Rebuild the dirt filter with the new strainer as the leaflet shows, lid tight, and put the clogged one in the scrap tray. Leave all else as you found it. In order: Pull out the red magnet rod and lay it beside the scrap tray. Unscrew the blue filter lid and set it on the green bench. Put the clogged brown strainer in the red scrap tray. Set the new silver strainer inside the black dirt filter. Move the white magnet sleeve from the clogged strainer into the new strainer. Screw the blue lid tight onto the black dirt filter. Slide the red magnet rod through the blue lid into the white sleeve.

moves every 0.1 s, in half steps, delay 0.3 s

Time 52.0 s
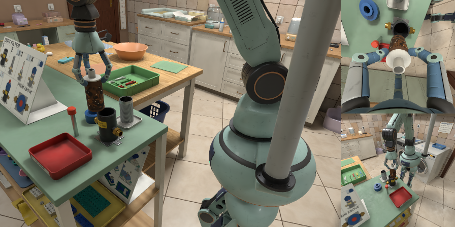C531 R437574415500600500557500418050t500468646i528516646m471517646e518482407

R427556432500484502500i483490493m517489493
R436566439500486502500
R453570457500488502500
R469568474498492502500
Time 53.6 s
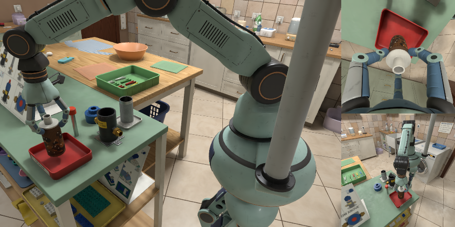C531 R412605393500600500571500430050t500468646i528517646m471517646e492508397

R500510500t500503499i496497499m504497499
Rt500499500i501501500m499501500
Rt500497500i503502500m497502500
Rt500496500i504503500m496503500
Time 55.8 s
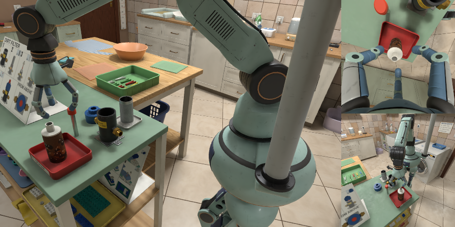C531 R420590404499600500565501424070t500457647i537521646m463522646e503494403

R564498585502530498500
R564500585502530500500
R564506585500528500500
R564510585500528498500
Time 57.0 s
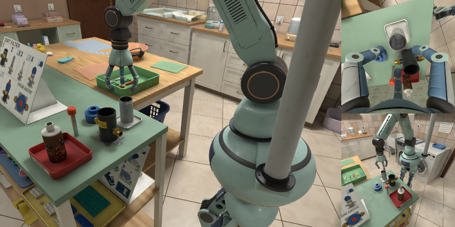C531 R459596453499600500517500402070t500457647i537521646m463522646e522482422

hold
hold
R504512502
R507526505
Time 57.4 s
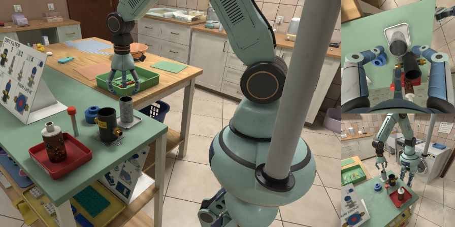C531 R459599454500600500517500401070t500457647i537521646m463522646e521483423

R505538505
R502542502
R500536500
R500526500
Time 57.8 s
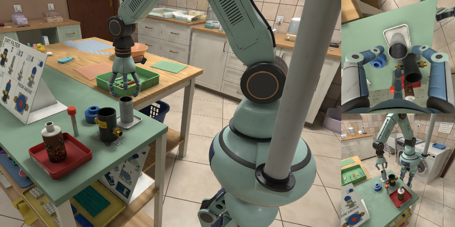C531 R460604454500600500517500401070t500457647i537521646m463522646e519484424

R500512500
hold
hold
Rt500512500i490494500m510494500
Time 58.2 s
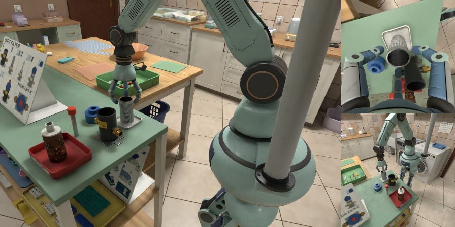C531 R460610454500600500517500401070t500457647i537521646m463522646e517487426

hold
Rt500512500i490494500m510494500
Rt500502500i491495500m509495500
Rt500505498i494497498m506496498
Rt500511496i488493495m512493495
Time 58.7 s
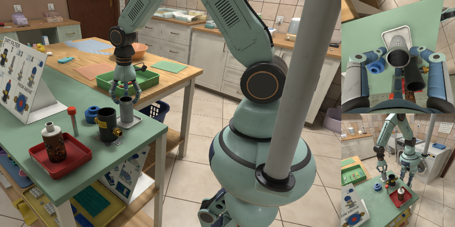C531 R460609454500600500517500401053t500466647i530517647m470518646e517487426

R500502500t500516494i482491492m518490492
Rt500515495
Ri483491493m517490493
hold
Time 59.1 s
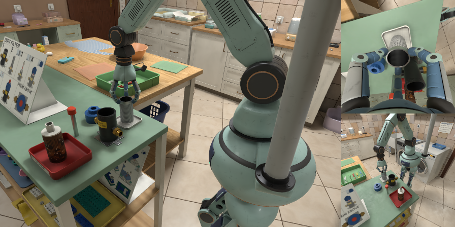C531 R460609454500600500517500401050t500467646i529516646m471517646e517487426

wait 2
R500482500
R500458498
R499426494500496500500
R496404486500490500500
R489394471500484500500
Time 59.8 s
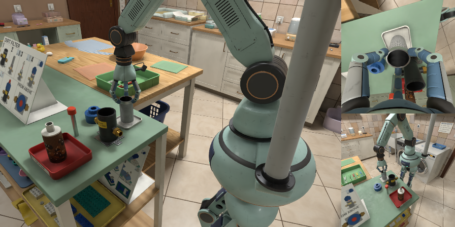C531 R460607454500600500517500401049t500468646i528516646m471517646e519485425

R478392452500480500500
R470404433500478500500
R466422419500476500500
R464450414498480498500
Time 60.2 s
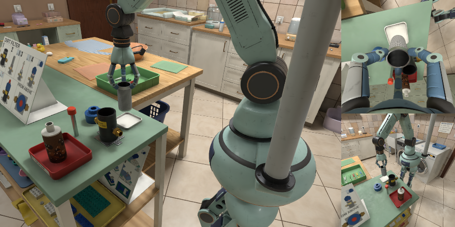C531 R459586450500600500525500403049t500468646i528516646m471517646e528477418

R462476416498484498500
R471510439498490500500
R484534464498494500500
R492540485
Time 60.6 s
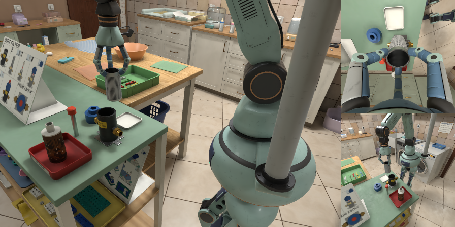C531 R451571432500600500540500409049t500468646i528516646m471517646e528476411

R498534496
R500520500
hold
Rm517489493
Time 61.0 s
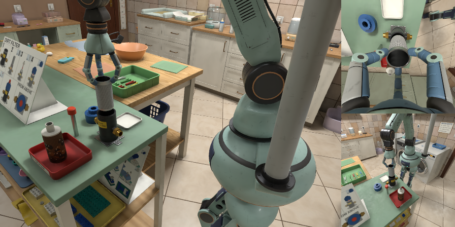C531 R447578425500600500544500410049t500468646i528516646m471517646e524478410

hold
hold
R500502502
R500504502498500502500
R500506502
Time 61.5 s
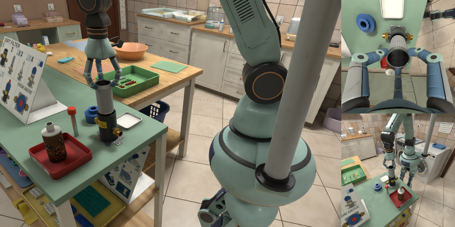C531 R447579425500600499544500410049t500468646i528516646m471517646e524478410

R502506502
R500508500
R500508500
R500508500
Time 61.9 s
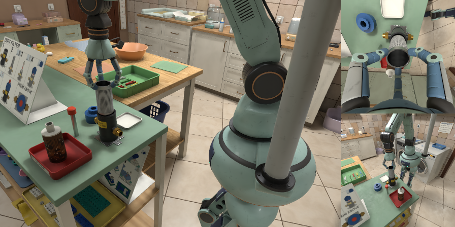C531 R447581426499600499544499410049t500468646i528516646m471517646e524478410

R500506500
R500504500
hold
hold
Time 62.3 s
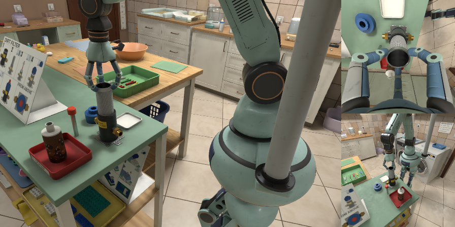C531 R447582425499600499544499410049t500468646i528516646m471517646e523478411

hold
R500516500
R500536500
R500554500
R500562500
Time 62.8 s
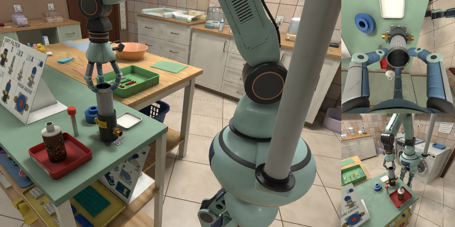C531 R447584425499600499544499410049t500468646i528516646m471517646e523479411

R500564500
R500562500
R500548500
R500532500t500510497i488492496m513491495
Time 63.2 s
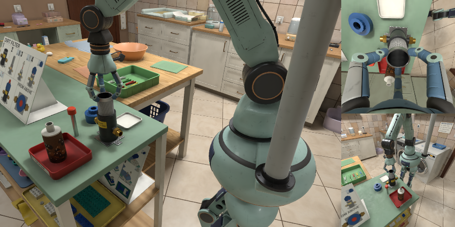C531 R447595425499600499544499410049t500468646i528516646m471517646e517483412

R500516500t500503499i496497499m504497499
Rt500499500i501501500m499501500
R500502500t500497500i503502500m498502500
Rt500495500i504502500m496502500
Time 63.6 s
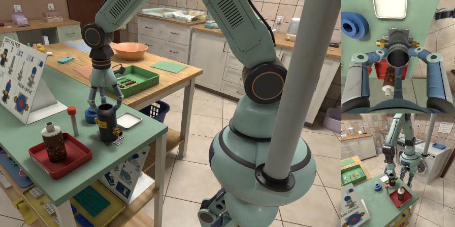C531 R447604425499600499544499410050t500468646i528516646m471517646e513486413

Rt500490500i508505500m492504500
Rt500493500m494503500
Ri504503500
Rm499501500
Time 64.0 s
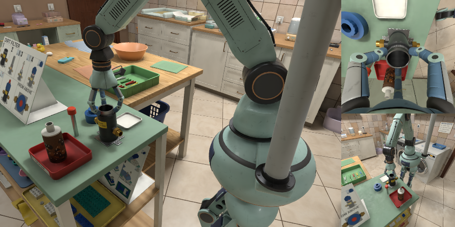C531 R447605425499600499544499410058t500463646i532518646m467519646e513486413

hold
hold
R500482500
R500460498t500505500i495497500m505497500
R493442493500498500500t500512500i490494500m510494500
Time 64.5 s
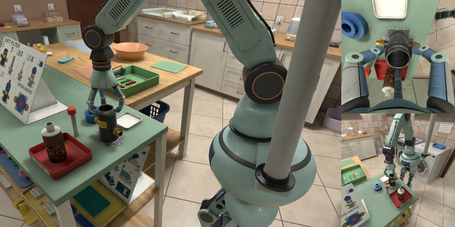C531 R447605425499600499544499410069t500457646i537522646m463522646e513486413

R482436484500496498500i490494500m510494500
R459438461500490498500t500501500i498499500m502499500
R434446437502484500500t500506499i492495498m508495498
R419464425502480500500t500502500i498498500m503498500
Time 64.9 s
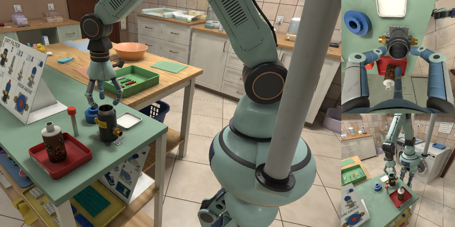C531 R446593424499600499545499411051t500467646i529517646m470517647e517482411

R414478420500480500500t500508498i491495497m509495497
R412492418500480500500t500501501i500500501m500500501
R416504419500480500500t500504499i495497499m505497499
R429522432500484500500t500498501i502501501m498501501
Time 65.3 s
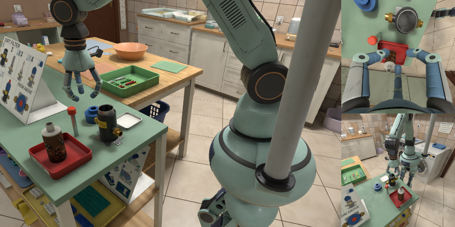C531 R429585409500600500557500418040t500471646i524514645m476514646e509488405

R448534450500490502500i502501501m498501501
R471536473498494502500
R489530491i502501501
R498516500
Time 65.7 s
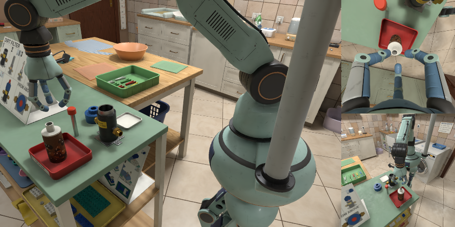C531 R413589394501600501566500425038t500472646i523513646m477513646e497502398

R500506500
hold
hold
R500514502
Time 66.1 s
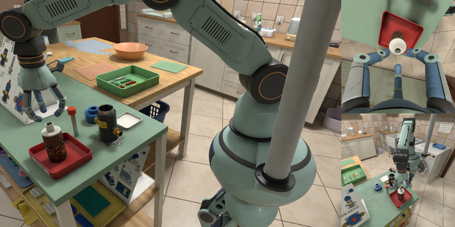C531 R412593393500600500567500426041t500471646i524514647m475514646e495504397

R498528502
R498540502
R500544502
R502536500
R500524500
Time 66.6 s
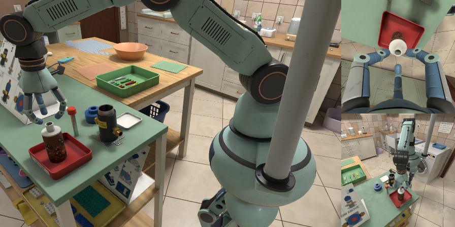C531 R412597393500600500567500426041t500471646i524514647m475514646e494506397

R500512500
hold
hold
Rt500505500i495497500m505497500
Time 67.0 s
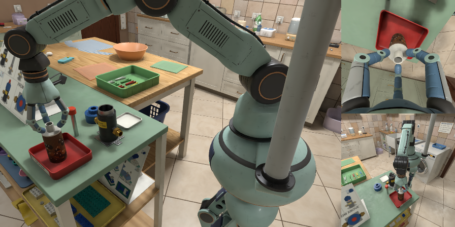C531 R412604393500600500567500426041t500471646i524514647m475514646e492508397

Rt500511500i490494500m510494500
Rt500511500i490494500m510494500
Rt500512500i489494500m511494500
Rt500501500i497498499m503499499
Rt500505497i492496495m508496495
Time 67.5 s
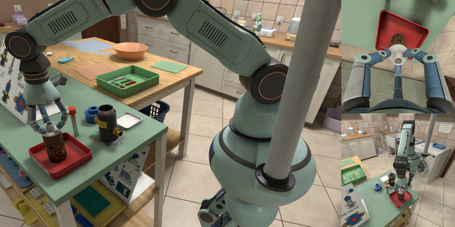C531 R412604393500600500567500426024t500480646i517510647m483510647e492508397

Rt500510494i485492490m515491490
Rt500514492i482490488m518490488
Rt500513493i483490490m517491490
hold
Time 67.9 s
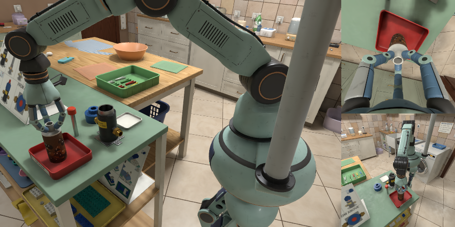C531 R412604393500600500567500426018t500483646i514508646m485508646e492508397

hold
R500482500
R500460500
R500436500
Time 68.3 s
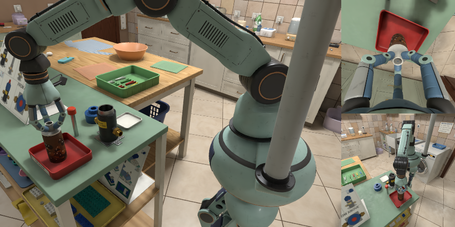C531 R412604393500600500567500426017t500483645i514508646m486508646e492508397

R500418500
R500410500
R502412502
R513422511
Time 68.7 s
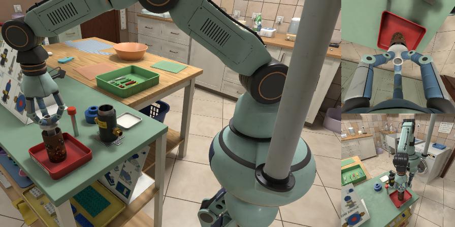C531 R412593393500600500567500426017t500483645i514508646m486508646e496503397

R529436523500502498500
R552446548500504498500
R573460568502506500500
R586472578502506500500
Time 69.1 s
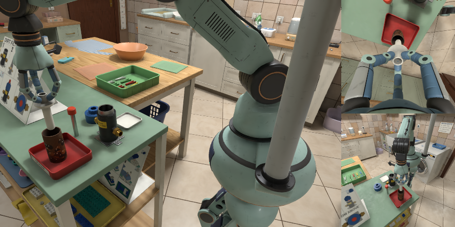C531 R414575395500600500567500426017t500483645i514508646m486508646e501496399

R590486580500508500500
R586502578500508498500
R579514573500506498500
R561530557i485489491
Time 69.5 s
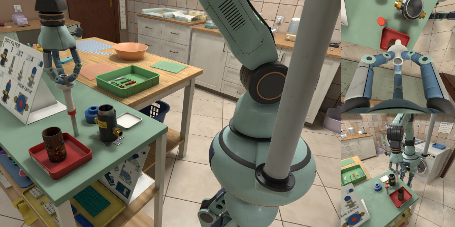C531 R430567409500600500563501423017t500483645i514508646m486508646e517482405

R539544538502502500500
R518562518
R505578505
R500584500
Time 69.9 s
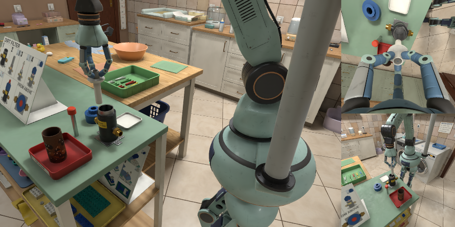C531 R446572423500600500560500420017t500483645i514508646m486508646e526477409

R498580500
R498560500
R500538500
R502518500
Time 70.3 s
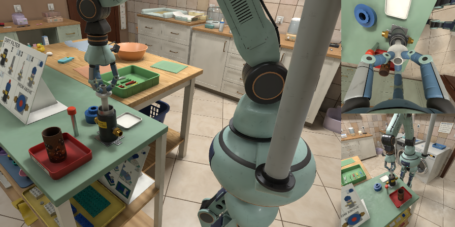C531 R447589425500600500560500420017t500483645i514507646m486508646e519481411

hold
R500500500
hold
hold
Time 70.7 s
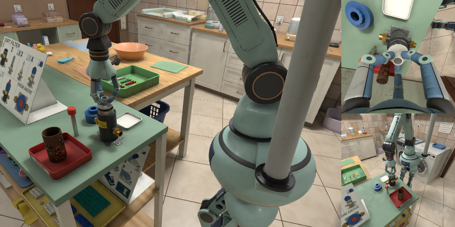C531 R447596425500600500560500420017t500483645i514507646m486508646e517483411

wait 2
R502504498
R502508498i484491491
R500508500
R500508500
R500510500
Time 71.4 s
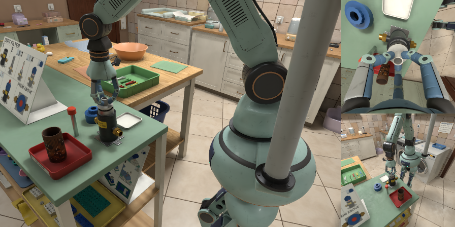C531 R447597425500600500560500420017t500483645i514508646m486508646e517483411

R500510500
R500508500
R500500500
hold
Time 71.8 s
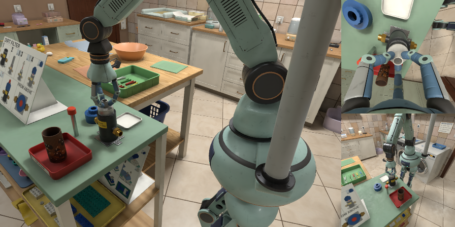C531 R447599425500600500560501420017t500483645i514508646m486508646e516484411

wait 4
Rt500510495i487492493m513493493
Rt500504499i495497498m505497498
Rt500499500i501500500m499500500
Rt500497500i503501500m498501500
Rt500495500i504502500m496502500
Rt500489500i510506500m491506500
Rt500491500
Rt500495501
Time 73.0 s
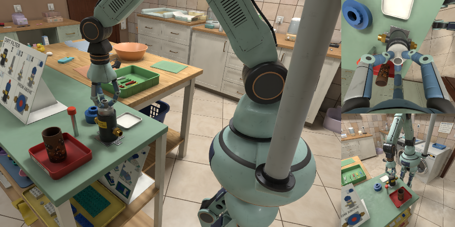C531 R447599425500600500560500420022t500481646i516509646m484509646e516484411

Ri502502501
hold
hold
hold
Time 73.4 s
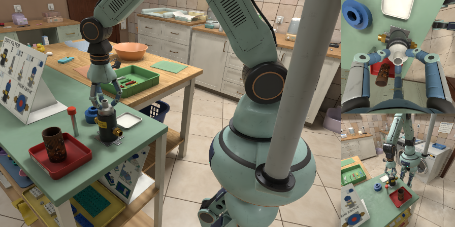C531 R447599425500600500560500420041t500471647i525515646m475514646e516484411

R500484500t500499500
R500468500t500494500i505502500m495503501
R498456502t500482500i515508500m485509501
R495454509t500478500i519511500m481511501
R481462526500498500500m485509500
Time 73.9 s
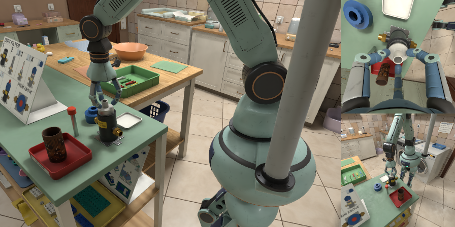C531 R447595425500600500560501420044t500470647i526515647m474515646e517482411

R467482546500496498500
R452506568500494498500
R443526579500490500500
R441544581500488502500
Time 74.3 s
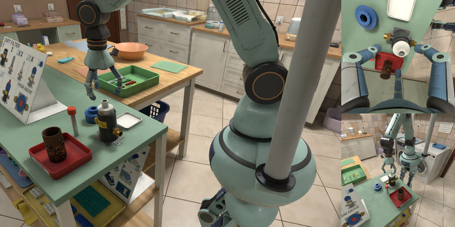C531 R443588430500600500561500421085t500449647i543525647m456525647e517483413

R445554577500488502500
R452566568500490502500
R460576557500490502500
R472576540
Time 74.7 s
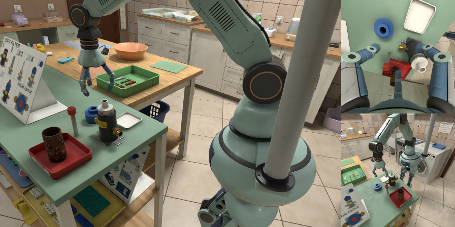C531 R430598449501600500568499427087t500448647i544526647m455526647e505496422

R482568522502496502500
R493550509
R498534502500498500500
R500516500
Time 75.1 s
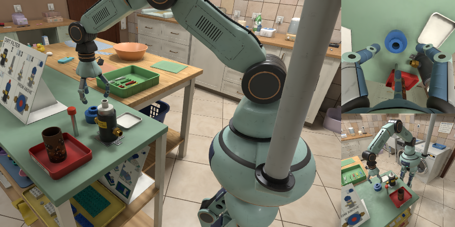C531 R425612457500600500571500430087t500448647i544526647m455526647e497509428

hold
R500500500
hold
hold
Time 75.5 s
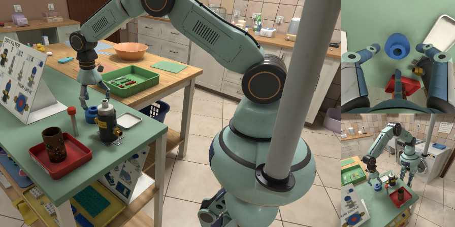C531 R425616457500600500572500431087t500448647i544526647m455526647e496512429

hold
R500518500
R500538500
R498554500
R498560502
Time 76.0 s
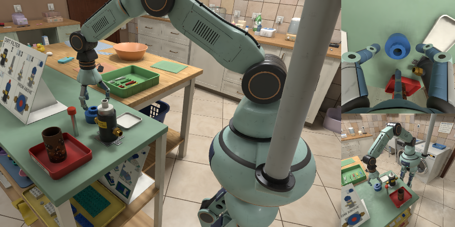C531 R425619457501600500572499431087t500448647i544526647m455526647e495512429

R500552500
R500534500
R500516500
hold
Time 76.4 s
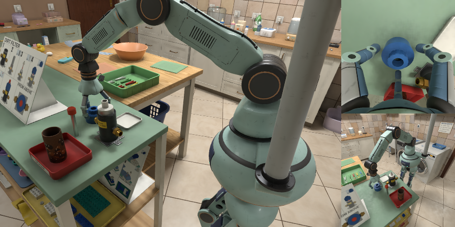C531 R425631457501600500572499431087t500448647i544526647m455526647e492519430

hold
Rt500506500i495497500m505497500
Rt500512500i490494500m510494500
Rt500512500m510494500
Rt500511500i490494500
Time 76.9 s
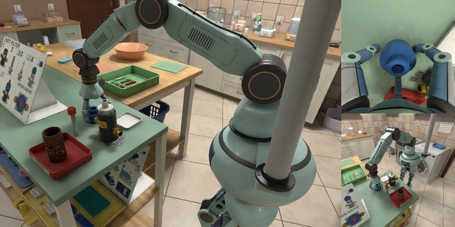C531 R425632457500600500572500431086t500449647i544526647m456526647e491520431

Rt500510497i486492496m514491496
Rt500522493i472483489m529482489
Rt500531488i462477481m540476481
Ri463478482m539478482
Rm538478483
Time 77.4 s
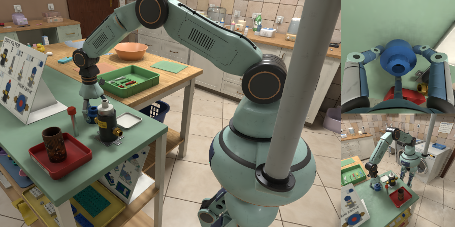C531 R425632457500600500572500431071t500457646i537522646m462522646e491520431

hold
Rt500530490
R500496500
R500484500
R502466500
R506440499500498500500
R510416499500494500500
